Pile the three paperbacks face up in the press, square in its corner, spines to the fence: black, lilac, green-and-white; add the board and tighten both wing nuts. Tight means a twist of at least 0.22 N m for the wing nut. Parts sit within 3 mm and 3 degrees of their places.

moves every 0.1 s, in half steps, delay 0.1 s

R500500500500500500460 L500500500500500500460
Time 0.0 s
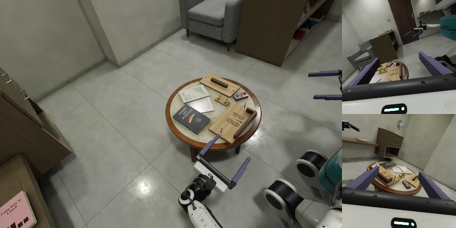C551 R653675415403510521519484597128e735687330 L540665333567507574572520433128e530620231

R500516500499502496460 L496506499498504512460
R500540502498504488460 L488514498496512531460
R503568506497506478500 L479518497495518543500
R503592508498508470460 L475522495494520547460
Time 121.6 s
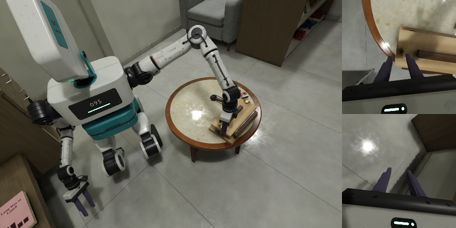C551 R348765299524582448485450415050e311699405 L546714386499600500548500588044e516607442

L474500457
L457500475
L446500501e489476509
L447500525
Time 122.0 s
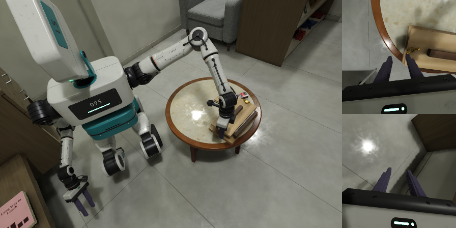C551 R348765299524582448485450415050e311699405 L540715379500600501548499588044e517607438

L454500538
L480502549
L508500549
L527500539
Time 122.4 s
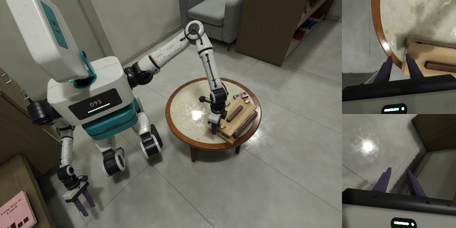C551 R348765299524582448485450415050e311699405 L533715387500600499548500588043e514602444

L539502521
L556502493
L564500468e523542479
L545500456
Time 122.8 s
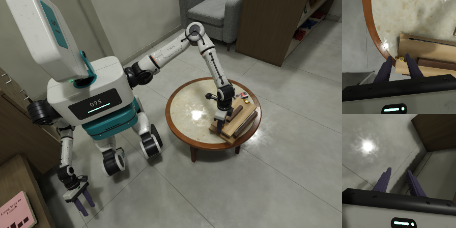C551 R348765299524582448485450415050e310699405 L543715389499600500547500588044e514605446

L510502454
L484500456
L469500464
L450500488
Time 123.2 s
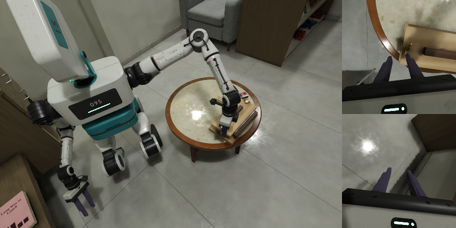C551 R348765299524582448485450415050e311700405 L544715380500600501547499588044e518610440

L438500516
L448500533
L467500539
L498500545e484476520
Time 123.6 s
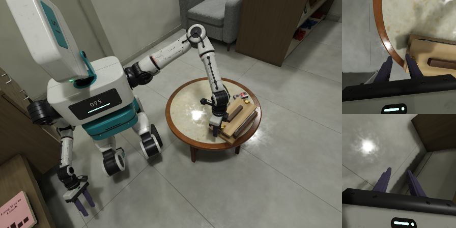C551 R348765299524582448485450415050e311700405 L533715383500600500548500588044e516607443

L520502548
L538502531
L549500508
L556500481
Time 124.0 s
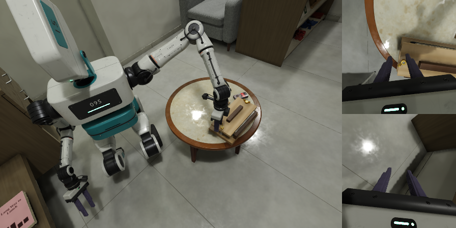C551 R348765299524582448485450415050e310699405 L538715391499600500548500588044e513604447

L554500463
L528500454
L498502452
L479500458
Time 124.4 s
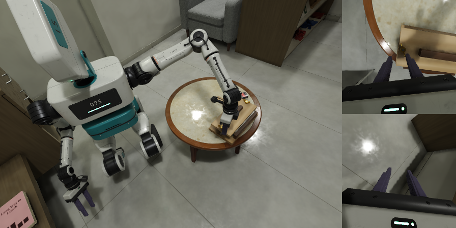C551 R348765299524582448485450415050e311699405 L546715383499600501547500588044e518613444

L464500472
L444500501e492482513
L433500529e484474530
L451500543
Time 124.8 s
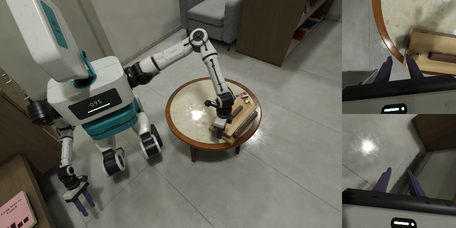C551 R348765299524582448485450415050e311699405 L537715380500600500548499588044e518611441

L482500545
L510502545
L530502543
L549502522
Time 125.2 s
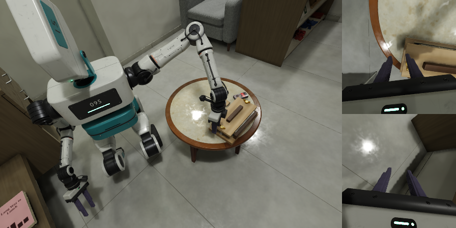C551 R348765299524582448485450415050e311699405 L534715389500600500548500588043e514606448

L562500494
L555500471
L541500458e522548479
L512502452e517528472
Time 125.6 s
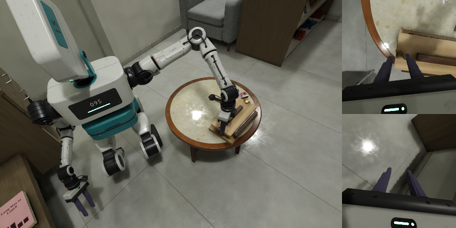C551 R348765299524582448485450415050e311699405 L546715387499600500547500588044e516612448

L487500449
L479500460
L483498476
L493486491
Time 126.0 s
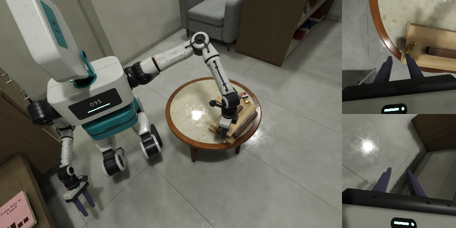C551 R348765299524582448485450415050e311699405 L544716379500600501547499588044e519615441

L502474498
L504480499
hold
L500500500
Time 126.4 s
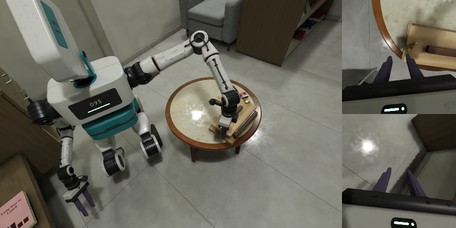C551 R348765299524582448485450415050e311699405 L544712378500600500547500588044e519614441

hold
L500500502500498500488
L499500510500484500500
L498500518500464500500
L499500522500444500500
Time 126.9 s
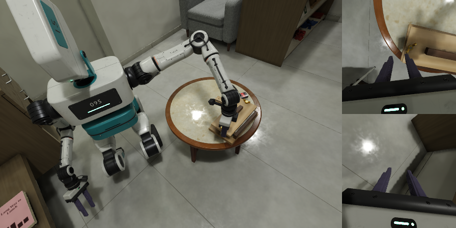C551 R348765299524582448485450415050e311699405 L544712379500600500540500592032e518614442

L499498522500428500488e492484513
L499498522500420500500e491474505
L499498522500418500500
L499500520500420500500
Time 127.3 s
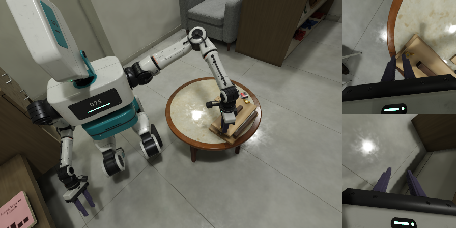C551 R348765299524582448485450415050e311699405 L544712384500600500486500599020e517611445

L498500518502420500500
L498500518502418500500
L498500518500418500500e489468493
L500498514500420500500
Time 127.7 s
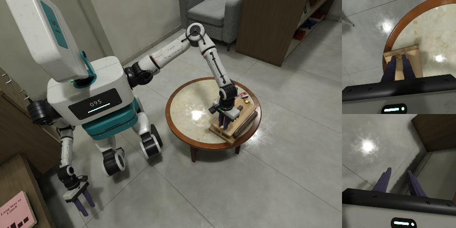C551 R348765299524582448485450415050e311699405 L543712388500600500432500573020e515606446

L499498510500420500500
L499500508500420500500
L501500506500422500500
L501500504500436500500
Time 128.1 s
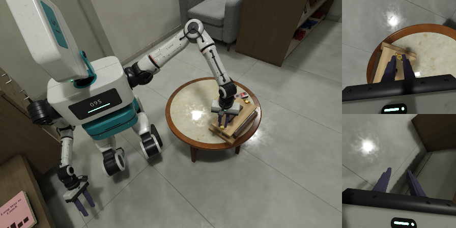C551 R348765299524582448485450415050e311699405 L543711390500600500402500522020e513601444

L501500504500454500500e494482487
L498500502500476500500
hold
hold
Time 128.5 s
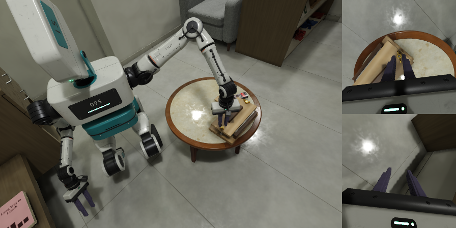C551 R348765299524582448485450415050e311699405 L543711391500600500400500493020e512597441

L500500500500500500500
hold
L500502500500498500500
L500516500500486500500
L500528500498476500500
L500522502498482500500
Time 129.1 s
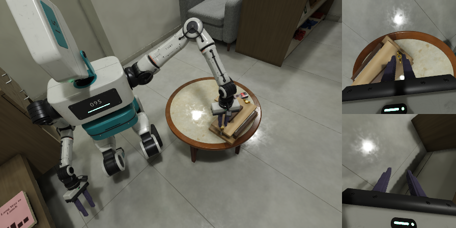C551 R348765299524582448485450415050e311699405 L543713391500600500401500488020e512598441

hold
hold
L500500498500500500497
hold
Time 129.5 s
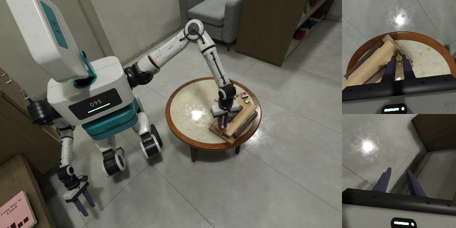C551 R348765299524582448485450415050e311699405 L543715391500600499402500480020e513599440

L500500500
hold
L500498500500500500497
hold
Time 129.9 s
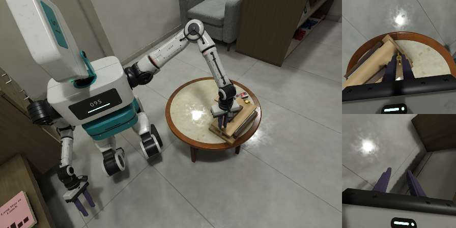C551 R348765299524582448485450415050e311699405 L543715391500600499402500480014e513599440

L500500500500500500497
hold
L500500500500500500497
hold
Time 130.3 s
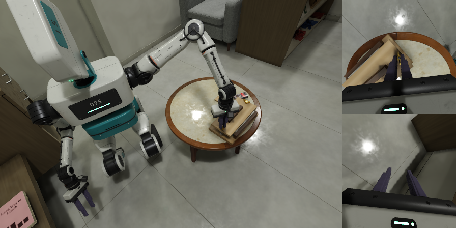C551 R348765299524582448485450415050e311699405 L543715391500600499402500480005e513599440

L500500500500500500497
hold
L500500500500506500500
L500500500500540500500
